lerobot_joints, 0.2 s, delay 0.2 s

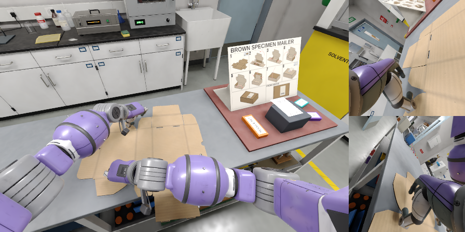R joints 48 23 -67 108 11 -54 4, 415 72 17, 37 -3 -93, 41 91 13, 27, tips 16 18 106, 16 76 107, 6 43 74, -10 40 66. L joints 77 7 -64 41 64 -30 -41, 675 -5 19, 34 5 -94, -51 85 -14, 28, tips 19 -17 107, 16 -77 107, 6 -44 74, -10 -40 66. Torso joints 470. Base. Head -17 46. Camera 144 -24 560, 67 -21 -72, -30 -96 0
{"right_j1.pos": 48.4, "right_j2.pos": 22.5, "right_j3.pos": -67.4, "right_j4.pos": 108.1, "right_j5.pos": 10.6, "right_j6.pos": -54.1, "right_j7.pos": 4.3, "right_grip.pos": 28, "right_thumb_x.pos": 16.4, "right_thumb_y.pos": 18.0, "right_thumb_z.pos": 106.2, "right_index_x.pos": 16.2, "right_index_y.pos": 76.4, "right_index_z.pos": 107.3, "right_middle_x.pos": 5.8, "right_middle_y.pos": 43.2, "right_middle_z.pos": 73.9, "right_ring_x.pos": -9.8, "right_ring_y.pos": 40.3, "right_ring_z.pos": 66.4, "left_j1.pos": 76.9, "left_j2.pos": 6.8, "left_j3.pos": -63.8, "left_j4.pos": 41.2, "left_j5.pos": 64.4, "left_j6.pos": -29.9, "left_j7.pos": -41.3, "left_grip.pos": 29, "left_thumb_x.pos": 18.6, "left_thumb_y.pos": -17.2, "left_thumb_z.pos": 106.5, "left_index_x.pos": 16.2, "left_index_y.pos": -76.6, "left_index_z.pos": 107.4, "left_middle_x.pos": 6.0, "left_middle_y.pos": -43.8, "left_middle_z.pos": 73.8, "left_ring_x.pos": -10.1, "left_ring_y.pos": -40.3, "left_ring_z.pos": 65.9, "t1.pos": 470.2, "forward.pos": 0.0, "left.pos": 0.0, "turn_left.pos": 0.0, "pan.pos": -17.2, "tilt.pos": 45.8}

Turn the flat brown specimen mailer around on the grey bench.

{"right_j1.pos": 56.0, "right_j2.pos": 32.2, "right_j3.pos": -66.2, "right_j4.pos": 103.8, "right_j5.pos": 25.9, "right_j6.pos": -44.5, "right_j7.pos": -2.2, "right_grip.pos": 28, "right_thumb_x.pos": 16.4, "right_thumb_y.pos": 17.3, "right_thumb_z.pos": 106.0, "right_index_x.pos": 16.2, "right_index_y.pos": 76.5, "right_index_z.pos": 107.3, "right_middle_x.pos": 5.8, "right_middle_y.pos": 43.2, "right_middle_z.pos": 73.8, "right_ring_x.pos": -9.8, "right_ring_y.pos": 39.5, "right_ring_z.pos": 65.9, "left_j1.pos": 69.2, "left_j2.pos": 27.9, "left_j3.pos": -66.3, "left_j4.pos": 74.6, "left_j5.pos": 50.2, "left_j6.pos": -33.2, "left_j7.pos": -18.6, "left_grip.pos": 30, "left_thumb_x.pos": 16.0, "left_thumb_y.pos": -17.2, "left_thumb_z.pos": 106.5, "left_index_x.pos": 15.9, "left_index_y.pos": -76.9, "left_index_z.pos": 107.5, "left_middle_x.pos": 6.8, "left_middle_y.pos": -43.9, "left_middle_z.pos": 73.6, "left_ring_x.pos": -9.4, "left_ring_y.pos": -40.3, "left_ring_z.pos": 66.0, "t1.pos": 470.5, "forward.pos": 0.0, "left.pos": 0.1, "turn_left.pos": 0.0, "pan.pos": -17.2, "tilt.pos": 45.8}
